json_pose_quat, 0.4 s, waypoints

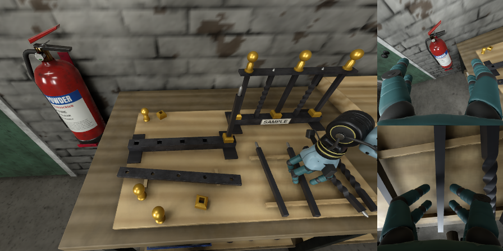R 375 -377 44, -1 0 -100, -12 -99 0, 36, tips 19 -26 130, 19 26 130, -19 26 131, -19 -26 131. L 395 458 461, 86 6 -51, -14 -93 -35, 112, tips 19 66 131, 19 -66 131, -19 -66 131, -19 66 131. Base. Head -3 46. Camera 132 -3 546, 69 -3 -72, -4 -100 0
{"right": {"position": [0.375, -0.377, 0.044], "rotation": [0.001, 0.998, -0.061, -0.003], "gripper": 0.036, "thumb": [0.019, -0.026, 0.130], "index": [0.019, 0.026, 0.130], "middle": [-0.019, 0.026, 0.131], "ring": [-0.019, -0.026, 0.131]}, "left": {"position": [0.395, 0.458, 0.461], "rotation": [0.121, -0.856, 0.151, -0.479], "gripper": 0.112, "thumb": [0.019, 0.066, 0.131], "index": [0.019, -0.066, 0.131], "middle": [-0.019, -0.066, 0.131], "ring": [-0.019, 0.066, 0.131]}, "base": [0.000, 0.000, 0.000], "head": [-0.044, 0.807]}

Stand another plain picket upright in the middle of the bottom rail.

{"right": {"position": [0.375, -0.376, 0.039], "gripper": 0.039, "thumb": [0.019, -0.028, 0.131], "index": [0.019, 0.028, 0.131], "middle": [-0.019, 0.028, 0.132], "ring": [-0.019, -0.028, 0.131]}, "left": {"rotation": [0.121, -0.856, 0.151, -0.480]}}
